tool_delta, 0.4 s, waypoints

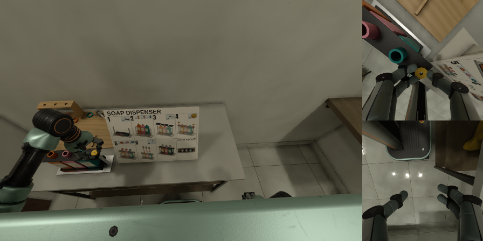R 299 727 21, 0 100 0, -5 0 100, 59, tips 0 -39 145, 12 38 146, -12 38 146. L -374 581 228, 0 100 -1, 75 0 66, 15, tips 0 16 145, 12 -19 146, -12 -15 146. Base. Camera 1545, 0 83 56, 100 0 0

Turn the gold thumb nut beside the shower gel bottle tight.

R500500500500500500501t500499500i500501500m500501500 L499498500500500601485t500488495i500510497m500509497 B500501500
